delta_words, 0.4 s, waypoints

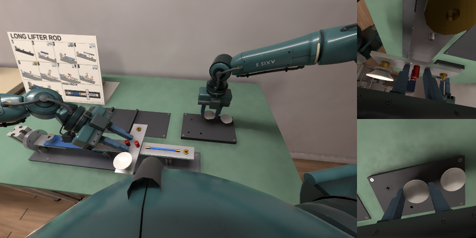R 127 423 379, 0 100 0, 99 0 -11, 47. L -158 366 216, 71 70 -7, 10 0 99, 28. Base. Head -10 50. Camera 485, 0 77 64, 100 0 0

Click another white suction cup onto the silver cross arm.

R left 58 up 33 near 27 tipaway 0 close 10 L left 1 down 10 near 1 tipleft 1 B500500500
